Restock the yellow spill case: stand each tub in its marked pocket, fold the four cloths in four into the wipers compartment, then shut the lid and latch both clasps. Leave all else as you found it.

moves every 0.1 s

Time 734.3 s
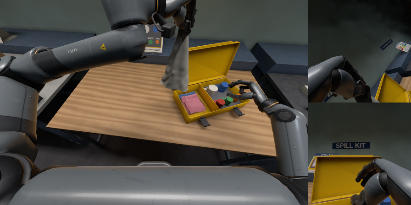C555 R600599337443559557530450581031t517523624i526571625m506571625r487540567e597605206 L527531344549574546446567449000t516462625i524449625m506449626r486457556e408548300 E500555

R473495514506505511500 L469501512500496500500
R469495513505505511500 L469501512500495500500
R466495513505504510500 L469501512500495500500
R465497512504503510500 L469501512500496501500
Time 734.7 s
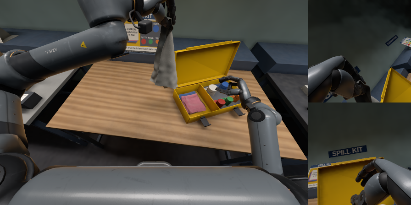C555 R586596343439545565543450575031t517523624i526571625m506571625r487540567e587612210 L513531349546574549450567446000t516462625i524449625m506449626r486457556e398547293 E500555

R464498510503501510500 L469502512500496501500
R464500508501500509500 L469502512500495500500
R463501507500500508500e473510507 L470503512500495500500e483497480
R463501506500499507500e482506504 L470504512500495500500e484496480
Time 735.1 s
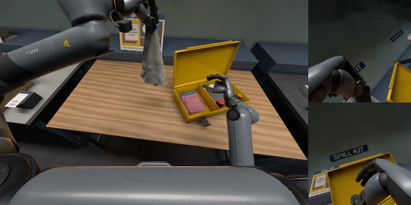C555 R570595347434536566550455574031t517523624i526571625m506571625r487540567e575618213 L499532355542574552453567443000t516462625i524449625m506449626r486457556e390547284 E500555

R463501506500498507500e489503502 L470504513500494500500e486497481
R463502506499498507500e490503502 L470505513500494500500
R463503505499499507500e489503503 L471505513500494500500
R463503505499499507500e488503503 L471506513500494500500
